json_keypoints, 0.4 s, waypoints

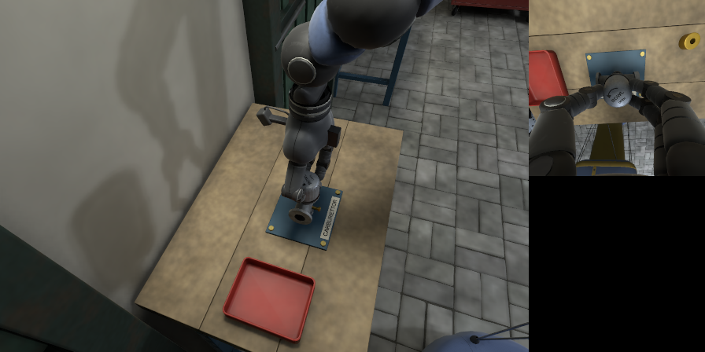R 717 -44 111, 0 -1 -100, -1 -100 0, 38, tips 0 -32 176, 15 29 178, -15 30 178. Camera 590 299 599, 33 -52 -79, -89 -45 -8
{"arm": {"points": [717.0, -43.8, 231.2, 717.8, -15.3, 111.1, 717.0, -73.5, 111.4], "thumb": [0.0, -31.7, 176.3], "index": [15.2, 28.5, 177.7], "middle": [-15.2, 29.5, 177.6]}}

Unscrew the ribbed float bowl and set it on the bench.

{"arm": {"points": [714.5, -43.1, 236.4, 700.3, -28.1, 116.2, 729.4, -60.1, 116.6], "thumb": [0.0, -5.6, 166.5], "index": [15.2, 10.8, 171.9], "middle": [-15.2, 11.6, 171.8]}}
